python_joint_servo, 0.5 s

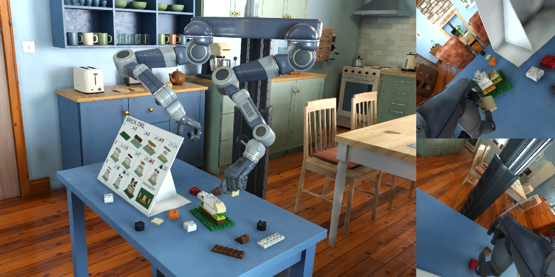R joints 65 77 -119 113 105 -73 -100, 234 -183 187, 0 0 -100, -81 59 0, 26, tips 16 19 107, 16 76 108, 6 44 74, -10 40 66, -21 39 60. L joints -75 67 135 101 -8 -60 -109, 379 53 74, 0 1 -100, -80 60 1, 15, tips 18 -25 107, 17 -66 108, 7 -43 65, -10 -41 58, -21 -40 52. Torso joints 666. Base. Camera 1590 371 641, -91 -31 -28, -34 94 3
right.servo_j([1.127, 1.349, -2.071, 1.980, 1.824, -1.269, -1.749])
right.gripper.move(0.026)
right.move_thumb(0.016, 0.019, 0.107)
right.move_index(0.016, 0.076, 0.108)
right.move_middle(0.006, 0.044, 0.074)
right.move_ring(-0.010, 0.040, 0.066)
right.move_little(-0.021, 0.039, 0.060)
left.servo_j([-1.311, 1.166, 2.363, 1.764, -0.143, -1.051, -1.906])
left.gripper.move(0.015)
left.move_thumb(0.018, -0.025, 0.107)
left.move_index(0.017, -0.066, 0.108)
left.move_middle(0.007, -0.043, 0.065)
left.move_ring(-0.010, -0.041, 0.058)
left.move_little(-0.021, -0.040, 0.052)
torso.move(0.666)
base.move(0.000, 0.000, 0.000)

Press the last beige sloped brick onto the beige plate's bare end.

right.servo_j([1.126, 1.351, -2.067, 1.983, 1.827, -1.270, -1.746])
right.move_thumb(0.016, 0.018, 0.107)
right.move_middle(0.007, 0.044, 0.074)
right.move_ring(-0.010, 0.041, 0.065)
left.servo_j([-1.333, 1.329, 2.279, 1.640, -0.360, -0.858, -1.776])
left.gripper.move(0.001)
left.move_thumb(0.019, -0.046, 0.097)
left.move_index(0.022, -0.045, 0.096)
left.move_middle(0.007, -0.044, 0.063)
left.move_ring(-0.011, -0.042, 0.056)
left.move_little(-0.022, -0.042, 0.051)
torso.move(0.665)
